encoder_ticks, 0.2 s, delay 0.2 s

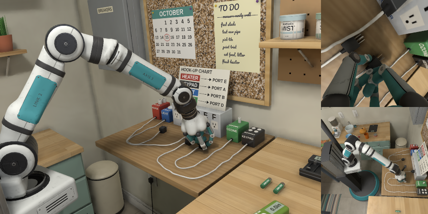R joints 33 27 100 12 31 65, 605 -327 23, 37 -11 -92, -31 -95 0, 23, tips 0 -24 148, -20 7 93, 10 14 147, -10 14 147, 13 4 122. Torso joints 608. Camera -284 -790 522, 77 56 -32, 56 -82 -10
2428,2358,3187,2184,2404,2792,23,0,-24,148,-20,7,93,10,14,147,-10,14,147,13,4,122,608

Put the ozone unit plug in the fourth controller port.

2428,2359,3186,2183,2404,2793,6,0,-20,149,-20,7,93,8,10,147,-8,10,147,14,4,121,608
